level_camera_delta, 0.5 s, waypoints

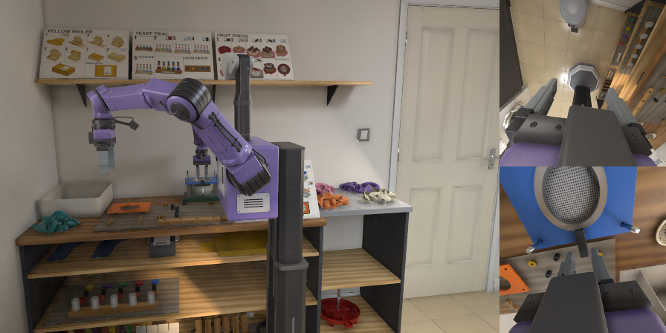R -263 422 2036, 0 100 -1, 99 0 17, 33. L -447 209 1160, 0 100 0, -18 0 98, 94. Base. Camera 1417, 0 17 98, 100 0 0

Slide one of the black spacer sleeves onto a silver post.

R447531325500560500500 L500500499500500500500 B500500500
